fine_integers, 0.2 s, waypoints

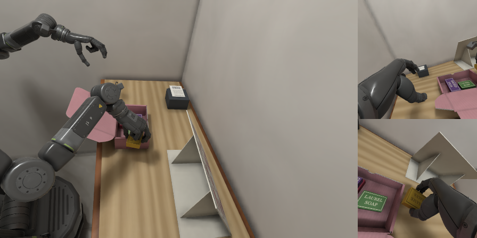R 538 -128 127, 0 0 -100, 89 -45 0, 47, tips 15 16 124, 23 78 125, 6 78 125, -10 43 56, -22 42 51. L 438 237 280, 44 -38 -81, -88 -1 -47, 67, tips 15 -6 124, 24 -87 125, 6 -88 126, -10 -40 66, -22 -39 59. Base. Camera 391 -644 716, 41 64 -65, 91 -38 19
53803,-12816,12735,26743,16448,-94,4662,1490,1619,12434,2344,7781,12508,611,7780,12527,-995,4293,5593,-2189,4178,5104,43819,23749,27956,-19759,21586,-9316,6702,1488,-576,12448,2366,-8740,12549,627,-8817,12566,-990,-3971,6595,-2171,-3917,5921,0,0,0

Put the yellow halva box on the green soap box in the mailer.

54442,-6362,13645,25531,18274,25,3201,1608,3825,11931,2255,6624,12327,545,6630,12197,-1005,4317,5570,-2153,4183,5116,43817,23752,27963,-19753,21588,-9323,6726,1494,-613,12448,2365,-8757,12548,625,-8834,12568,-990,-3957,6580,-2150,-3906,5861,6,4,-6
